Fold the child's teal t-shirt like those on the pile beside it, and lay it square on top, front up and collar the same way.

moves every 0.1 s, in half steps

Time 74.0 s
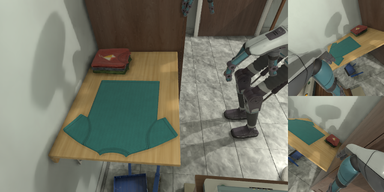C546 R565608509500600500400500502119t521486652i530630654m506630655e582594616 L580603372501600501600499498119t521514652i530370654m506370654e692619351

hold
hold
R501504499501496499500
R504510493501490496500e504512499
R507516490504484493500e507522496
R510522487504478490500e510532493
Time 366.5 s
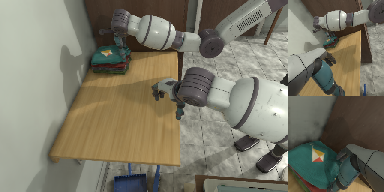C546 R458647487500600500488500599100t521498654i530618655m506620655e571628461 L514640372495600507554508416097t521501653i530384655m506384655e632598305

R500478506500494500500t500499500i500501500m500499500
R501476507499492499500t500500499i500499499m500496500
R501474507499492499500t500503500i500499500m500498500
R501476507497492500500t500497499i500502499m500499500
R501478507499492501500t500499500i500499500m500499500
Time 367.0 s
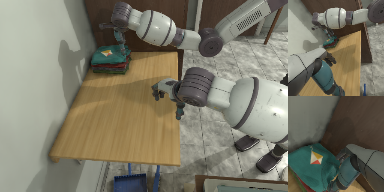C546 R458641489500600499481501598096t521501654i530617655m506617655e571628463 L514640372495600507554508416097t521501653i530384655m506384655e632598305

R500484506500494500500t500504500i500497500m500498500
Rt500500499i500499500m500499500
Rt500502500i500498500m500499500
Rt500497500i500501500
hold
R501500499500496500500t500502500i500498500m500497500
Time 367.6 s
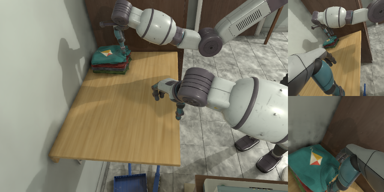C546 R458639489500600499479501598094t521501653i530615655m506616655e571628463 L514640372495600507554508416097t521501653i530384655m506384655e632598305

R501500496500490500500i500498500m500499500
R503502492500484500500t500510501i500494501m500497500
R503502492500480500500t500501500i500499500
R504502490500476500500t500502500i500497500m500495500
R504502490500474500500t500501499m500495500
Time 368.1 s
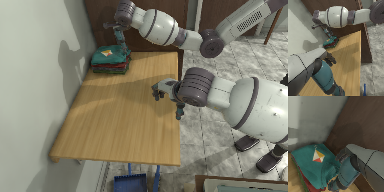C546 R459639488501600499465501594085t521506654i529611655m506612655e574631465 L514640372495600507554508416097t521501653i530384655m506384655e632598305

R504504490500474500500i500497500m500495500
R503502489499474501500t500503500i500497500m500495500
R504500487499472501500t500505500i500495500m500495500
R504502487500472500500i500497500m500495500
R504502490500472500500t500504500i500497500m500496500
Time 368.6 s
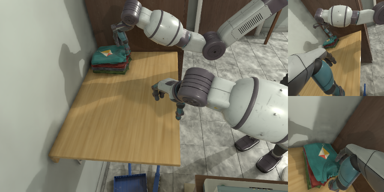C546 R460640485501600500444501583073t522511653i529606655m506604655e578636467 L514640372495600507554508416097t521501653i530384655m506384655e632598305

R504504490500474500500t500504500i500496500m500495500
R504502490499474501500t500504500m500496500
R504502487499474501500t500504500i500496500m500496500
R504502487499472501500t500504500i500496500m500496500
R504502487500472500500t500504500i500496500
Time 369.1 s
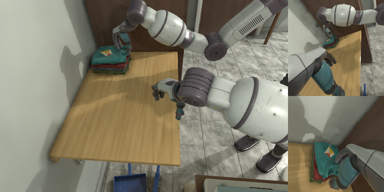C546 R461640482500600500426500567062t522517653i529601655m506597655e582640471 L514640372495600507554508416097t521501653i530384655m506384655e632598305

R504502490500472500500t500504500i500495500m500495500
R504504490499474499500t500504500i500495500
R504502490497474500500t500504500i500494500m500496500
R504502487499472501500t500504500i500494500m500496500
R506502489500472500500t500504500
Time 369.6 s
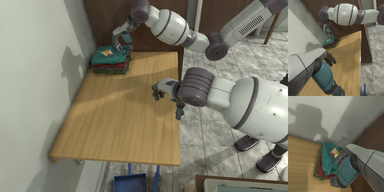C546 R462641479500600500412500548049t522522653i529593655m506591655e585643475 L514640372495600507554508416097t521501653i530384655m506384655e632598305

R504502490500472500500t500504500i500494500m500496500
R502502490499474501500t500504500
R503504489499474501500t500504500i501494500m500495500
R506502489499476499500t500504500
R504500490500478500500t500504500
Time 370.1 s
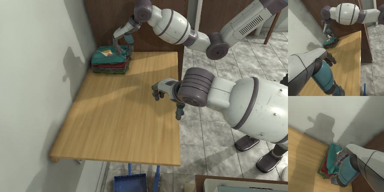C546 R463642476500600500404500526036t522528653i530585655m506585655e587644479 L514640372495600507554508416097t521501653i530384655m506384655e632598305

R503500492499480501500t500504499i500496499m500498499
R503504494499484501500t500508498i499495498m500497499
R501506499t500501500i500501500m499500500
R500510500m500501501
R500512500
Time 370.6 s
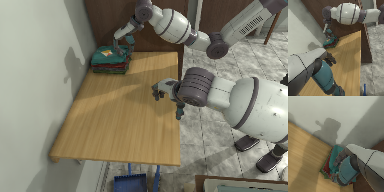C546 R463642475500600500401500516030t522533653i530583654m506584654e588645481 L514640372495600507554508416097t521501653i530384655m506384655e632598305

R500512500i500501500m500501500
R500512500
R500510500
R500510500
R500510500
